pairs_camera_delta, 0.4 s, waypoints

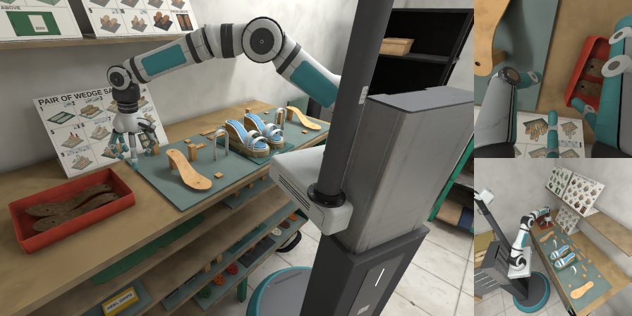R -350 -20 838, -10 86 50, -99 -5 -11, 66, tips 0 -41 147, 113 -37 129, 24 33 147, -24 33 146, -110 -35 132. Base. Camera 543, 2 -86 -51

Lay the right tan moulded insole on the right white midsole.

position x=+72 y=-25 z=+34 rotation rx=+7.2 ry=-22.1 rz=-16.2 grip=+1 index index_x=+1 index_y=+0 index_z=-1 middle middle_x=+1 middle_y=+1 middle_z=+0 ring ring_x=+0 ring_y=+0 ring_z=+0 little little_x=-4 little_y=-1 little_z=-4
